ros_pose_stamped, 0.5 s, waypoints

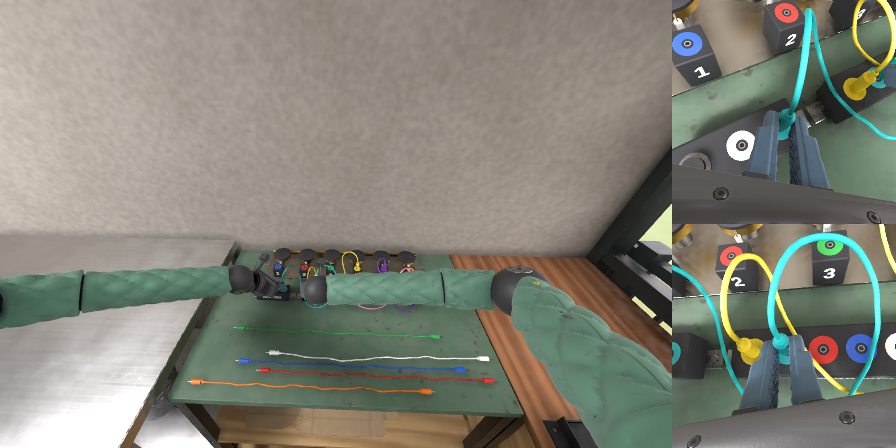R 787 98 71, 67 11 -73, 17 -99 0, 11. L 789 234 71, 54 -42 -73, -62 -79 0, 11. Base. Camera 153 7 813, 81 3 -58, 3 -100 0
right_pose: {position: {x: 0.7870, y: 0.0984, z: 0.0712}, orientation: {x: -0.927, y: -0.079, z: -0.365, w: 0.030}}
right_gripper: {position: 0.0109}
left_pose: {position: {x: 0.7889, y: 0.2340, z: 0.0709}, orientation: {x: 0.879, y: -0.305, z: 0.346, w: 0.118}}
left_gripper: {position: 0.0109}
base: {forward: 0.0000, left: 0.0000, turn_left: 0.000}

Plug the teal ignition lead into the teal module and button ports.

right_pose: {position: {x: 0.7866, y: 0.0983, z: 0.0557}, orientation: {x: -0.928, y: -0.079, z: -0.362, w: 0.029}}
right_gripper: {position: 0.0000}
left_pose: {position: {x: 0.7878, y: 0.2341, z: 0.0555}, orientation: {x: 0.880, y: -0.305, z: 0.343, w: 0.118}}
left_gripper: {position: 0.0000}
